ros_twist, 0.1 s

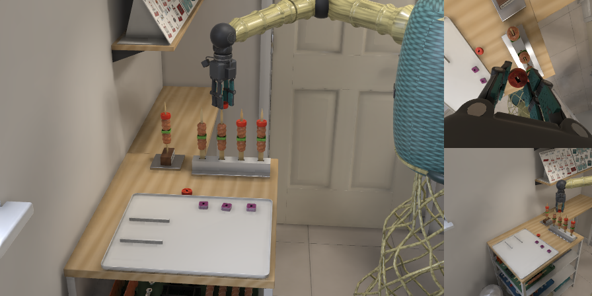R 762 -168 287, 0 1 -100, -59 -81 -1, 35. Base. Camera 287 1757 1049, 22 -88 -43, -97 -24 0

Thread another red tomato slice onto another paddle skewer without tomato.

twist: {linear: {x: 0.000, y: 0.000, z: 0.000}, angular: {x: 0.00, y: 0.00, z: 0.00}}
gripper: {position: 0.027}
cmd_vel: {linear: {x: 0.000, y: 0.000}, angular: {z: 0.00}}
